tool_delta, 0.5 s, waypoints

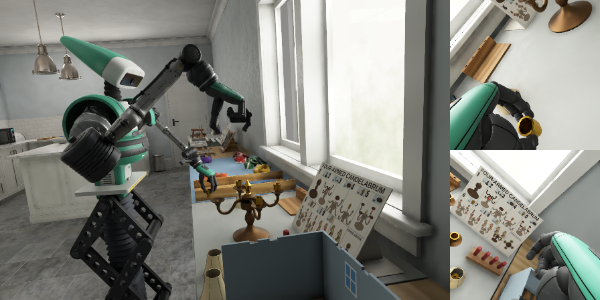R 13 75 799, -1 100 0, 98 1 21, 40, tips 15 9 117, 15 85 118, 6 43 74, -10 40 66, -22 39 59. L -123 437 1452, -1 100 -1, -92 -1 40, 21, tips 15 -29 124, 24 -65 126, 6 -65 125, -10 -43 56, -22 -42 51. Base. Camera 538, -1 16 99, 100 8 0

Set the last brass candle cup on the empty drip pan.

R500500500500500500501t500500500i500499500m500501500r500500500l500500500 L602435451500501532486t501491497i499507498m500503499r500500500l500500500 B500500500
